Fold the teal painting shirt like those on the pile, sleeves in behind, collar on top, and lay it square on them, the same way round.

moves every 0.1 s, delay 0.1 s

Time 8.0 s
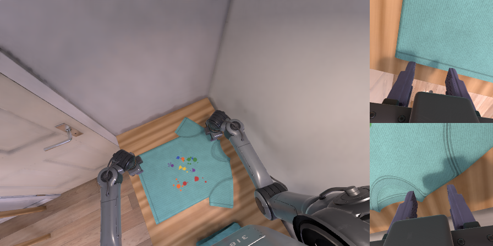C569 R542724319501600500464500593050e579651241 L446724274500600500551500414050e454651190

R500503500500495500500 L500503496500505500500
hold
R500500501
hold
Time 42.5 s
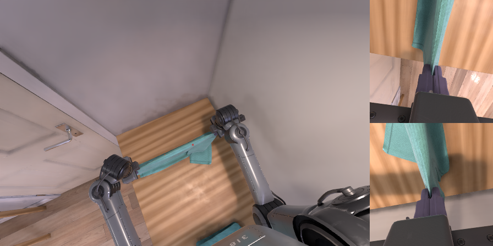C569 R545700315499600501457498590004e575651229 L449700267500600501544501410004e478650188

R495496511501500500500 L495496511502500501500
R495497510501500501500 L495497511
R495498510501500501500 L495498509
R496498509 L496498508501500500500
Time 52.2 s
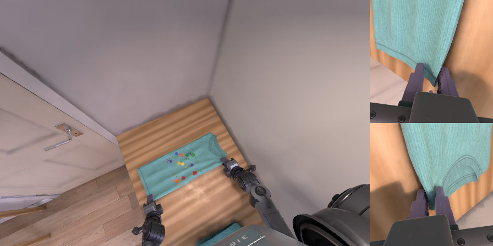C568 R559736285475582552465442574023e589635187 L463736237476582552535557426025e424640166

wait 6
R500499499
R501495497 L501496498
R502491495 L502491495
R503490495 L503489493
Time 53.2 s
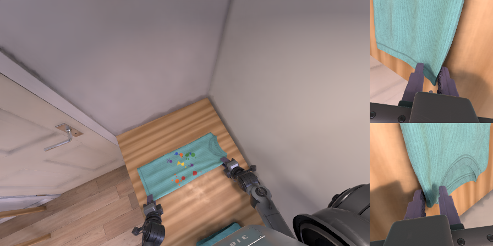C568 R560735284475582552465442574025e589635186 L464734236476582552535557426025e424640166

R502490495 L503490494
R502489495 L502490495e497498500
R502489495 L502490495
R503489495 L502489495
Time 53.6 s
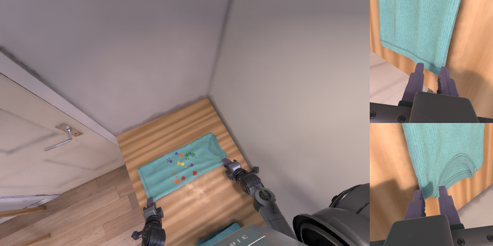C568 R561730282475582552465442574025e590632183 L465730234476582552535557426025e422639165

R503490495 L503490495
L502494497
hold
hold
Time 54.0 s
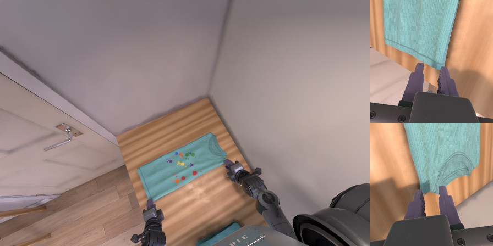C569 R562727280475582552465442574025e591629180 L466726232476582552535557426025e421638164

R500499500
hold
R500500500
Re515500504
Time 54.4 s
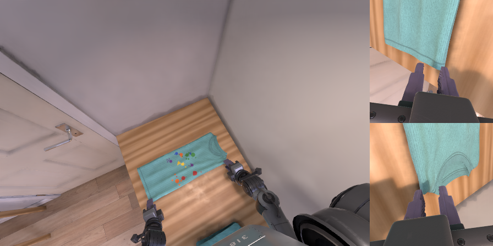C569 R562726280474582552465442574025e591629180 L466726232475582552535557426025e421638164

Re532498510
Re539497514
Re538497517
Re537497520
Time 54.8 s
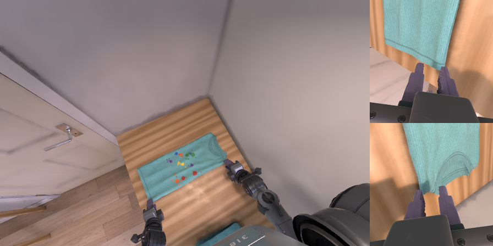C568 R562727280475582552465442574025e602629184 L466727232476582552535557426025e421638164

Re536497523
Re533497525
Re531497527
Re529496529
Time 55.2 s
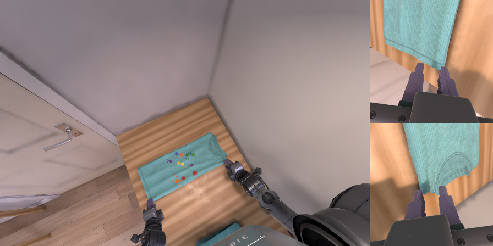C568 R562726280475582552465442574025e618627193 L466726232476582552535557426025e421638164

Re526496531
R503499503
R502500501500501500500 L503499501
R502500500
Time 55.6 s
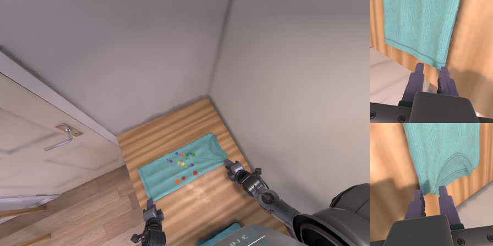C569 R561726280474582552465442574025e623626198 L465726232475582552535557426025e422638164

R501500500500500500500
hold
hold
B500507500
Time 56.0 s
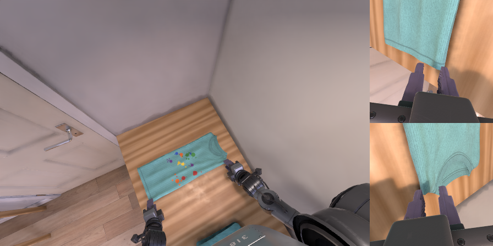C569 R562727280475582552466442574025e623626198 L466726232475582552535557426025e422638164

B500520500
B500535500
B500548500
B500555501
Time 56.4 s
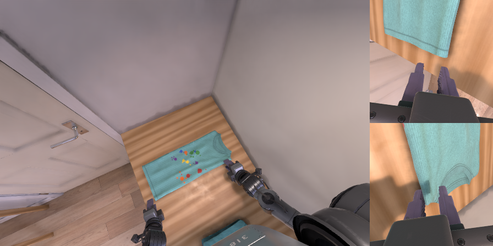C569 R551722278475582552466442574025e614622196 L455722230476582552535557426025e413634163

B500558501
B500556501
B500550500
L501500501 B500540500
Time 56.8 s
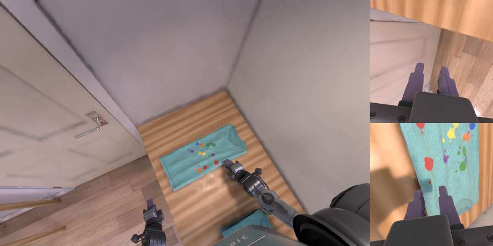C569 R555727279475582552466442574025e618627197 L459727232476582552535557426025e417639165

B500526500
B500511500
hold
hold
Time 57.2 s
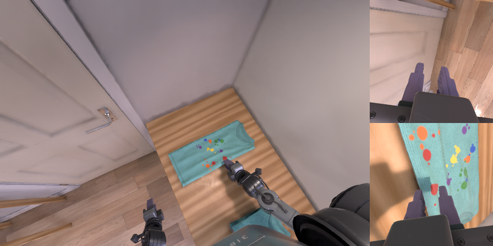C569 R555727280475582552466442574025e616627198 L459727233476582552535557426025e414639165

hold
hold
hold
hold
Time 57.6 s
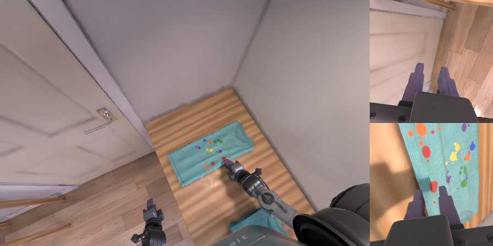C569 R555727280475582552466442574025e616627198 L459727233476582552535557426025e414639165

R495498500499501500535 L499498504499501500535
R489496500497502499500 L499497508497502499500
R484495502496503499500 L497495512496503499500
R483495502496503499500 L497494514496503499500
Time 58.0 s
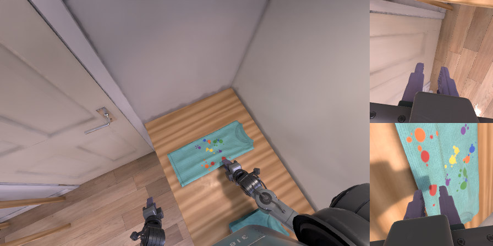C569 R552726280477583550467445577033e614628197 L459726236478584550534555424026e413638166

R481495501495503499500 L498494515495503499500
R479494501494504499500 L498494516494504499500
R476493502494505499500 L497494519494505498500
R475494502494505498500 L497494519494505498500
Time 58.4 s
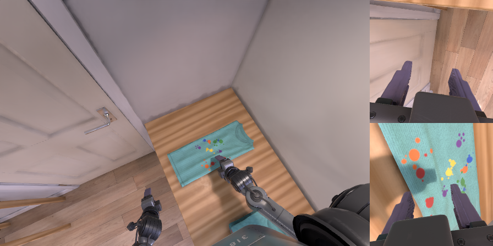C569 R544724281481587545471451582060e608632197 L458724243481587545530548418060e409636169

R473495501493504498500 L497495520493505498500
R473495502492505498500 L497495522493505498500
R472496502492505498500 L497496522492506498500
R470498501492505498500 L497498522492506498500
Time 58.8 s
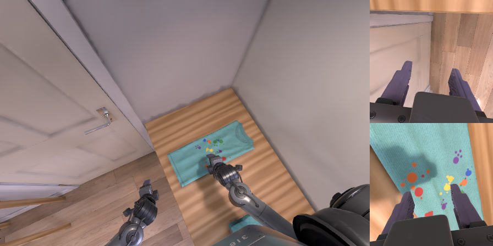C569 R532721282486592536476461589060e598639200 L456721252487592537524539411060e408635170

R470499501492506498500 L497500522492506498500
R470499501492506498500 L496500523492506498500
R471499502492505498500e472514524 L496500523492506498500
R471500502492506498500e471513526 L496500522492506499500
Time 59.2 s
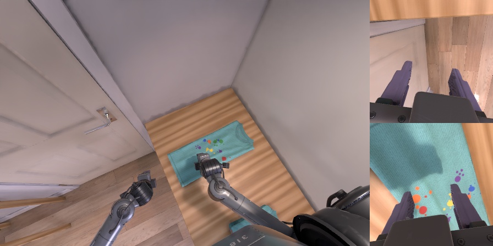C569 R519721282491596526483473595060e586646208 L455721262492596526517527405060e417642171

R471500501492506498500 L497500521492506499500
R471499502493505498500 L496499521492505498500
R473499502493505498500 L497499521492505498500
R474500501493505499500 L497500520493505499500
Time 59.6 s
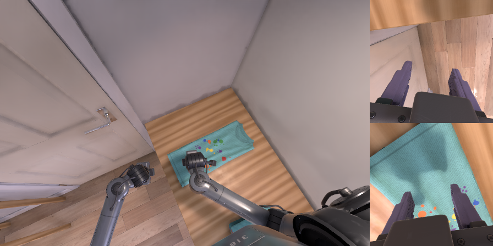C569 R506721283496599515491484598060e574651220 L453721271496599515510516402060e431648180

R475500501493504499500 L497500519494505499500
R476500500494504498500 L497500517494505499500
R479499501495504499500 L497500516494504499500
R482499501495503499500 L497499515495503499500
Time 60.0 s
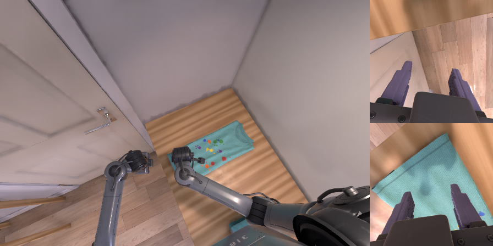C569 R495721284499600506497494600060e563652230 L452721279499600506502506400060e440650193

R484500500495503499500 L498500512496503499500
R487500501497502499500 L499500509497502500500
R493500500498501500500 L499499505498501500500
R498500499
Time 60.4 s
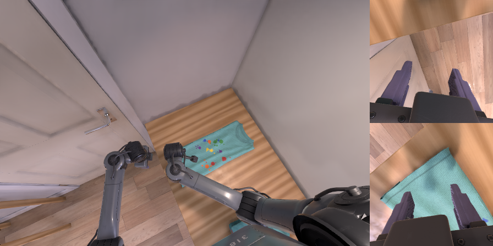C569 R489721284500600501501499600060e555652234 L451721284500600500499500400060e443649203

L500501500
hold
hold
hold
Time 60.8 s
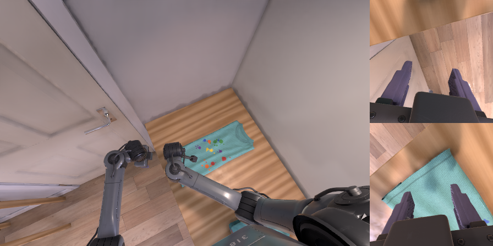C569 R489721284500600500501500600060e555651234 L451721285500600500499500400060e443649204

R501500501
R501501502
hold
R500500500
hold
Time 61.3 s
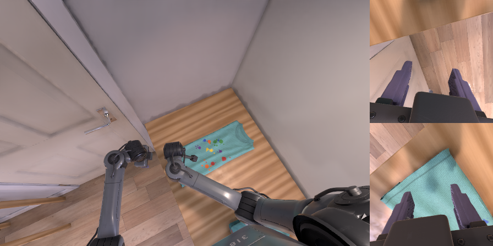C569 R489721284500600500501500600060e554651234 L451721284500600500499500400060e443649204

hold
B500500498
B501501492
B502504483
B503507473
B504509465
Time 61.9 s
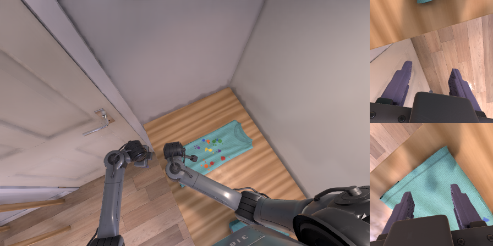C569 R489721284500600500502500600060e554651233 L451721285500600500498500400060e443649205

B505510457
B505512449
B506513442
B507515437
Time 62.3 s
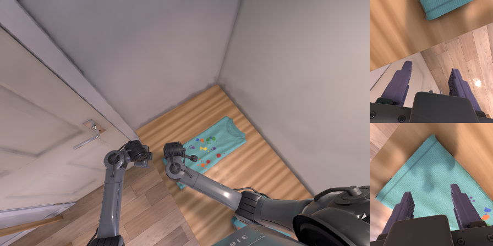C569 R489720280500600500502500600060e554650229 L451720281500600500497500400060e442647201

B508516431
B509517427
B509518423
B509518421
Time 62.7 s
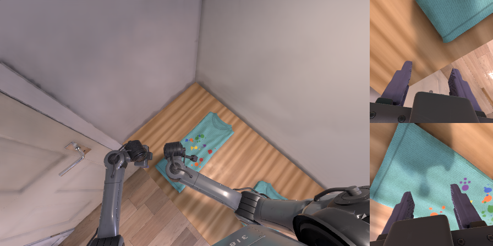C569 R488716282500600500502500600060e553647230 L450717282500600500497500400060e441644202

B509519420
B510519419
B510519420
B509518422
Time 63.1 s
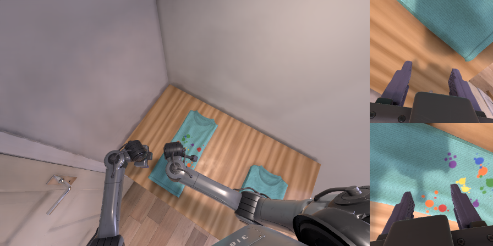C569 R486719284500600500505500600060e549650231 L448720286500600500495500400060e437647206

B509517424
B508517428
B508516433
B507514439
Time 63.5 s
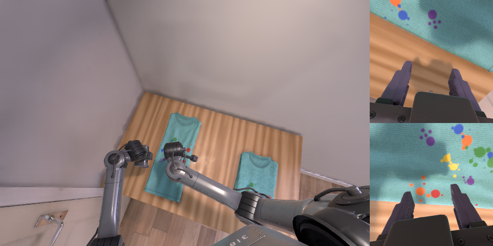C568 R488719289500600500504500600060e553650236 L450719290500600500496500400060e440647210

B506513445
B505511452
B505510459
B504508467
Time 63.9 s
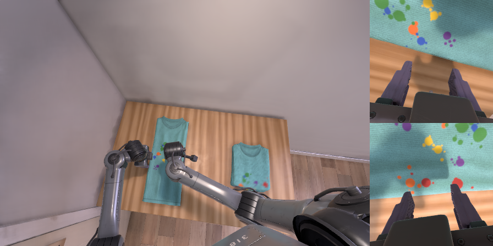C568 R491720287500600500502500600060e556651236 L453720288500600500498500400060e445648208

B502506476
B501503486
L501500499
hold
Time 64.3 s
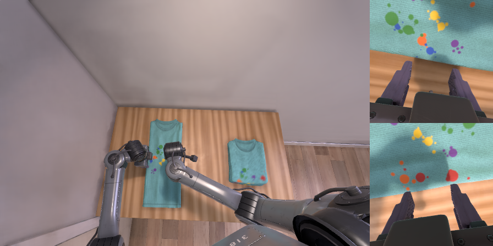C568 R491720287500600500501500600060e557651237 L452720287500600500499500400060e445648207

hold
hold
hold
R501505501 L501504501
R501510501 L501510502
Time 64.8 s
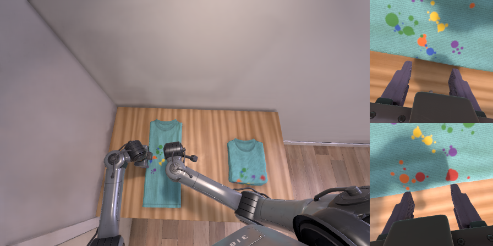C568 R490720287500600500500500600060e557651237 L452720287500600500500500400060e445648206

R501513501 L500513502
R501515502 L501515502
R502516502 L502516503
R503517503e499500497 L502517503
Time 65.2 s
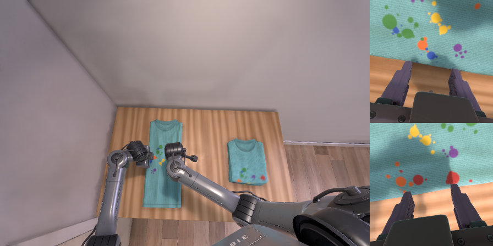C568 R491725288500600500500500600060e554650234 L453725288500600500500500400060e442647208

R502516503e502500499 L501516502
R503516502e502500500 L502515502
R501514502e500500501 L502514502
R501511502e500500501 L501511502
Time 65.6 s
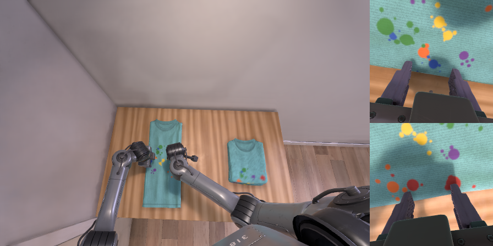C568 R492733289500600500500500600060e553650234 L454733289500600500500500400060e440645211

R501505501 L501505502
hold
L500501499
hold
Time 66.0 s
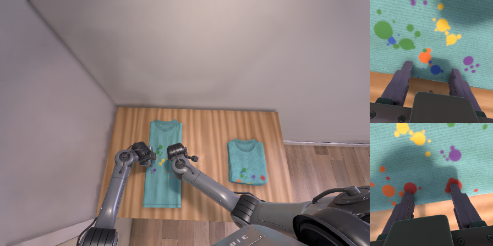C568 R492736289500600500500500600060e553650234 L454736290500600500500500400060e440645212

hold
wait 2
R499500500
hold
hold
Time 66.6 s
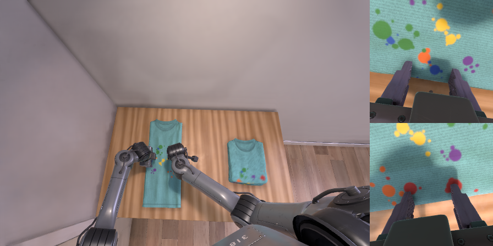C568 R492736289500600500500500600060e553650234 L454736289500600500500500400060e440645212

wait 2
R500501500 L500501500
R500503500 L500502500
R500504500 L500502500
R500504500
